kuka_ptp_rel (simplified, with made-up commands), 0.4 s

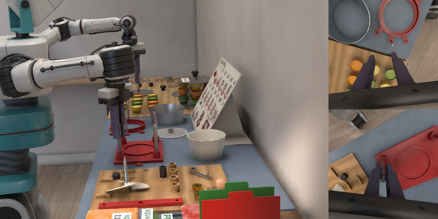R joints 100 33 -98 122 -84 84 -45, 346 -95 101, -1 0 -100, 74 68 -1, 13. L joints 116 61 -111 84 -78 93 -56, 491 409 178, 0 0 -100, -98 -21 0, 40. Torso joints 375. Base. Camera 150 -1562 571, 23 94 -26, 97 -25 -4

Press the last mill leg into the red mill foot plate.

R: PTP_REL {A1 -1.11, A2 -0.07, A3 -0.89, A4 0.06, A5 -1.58, A6 -0.80, A7 0.20}
R: GRIP(0.0)
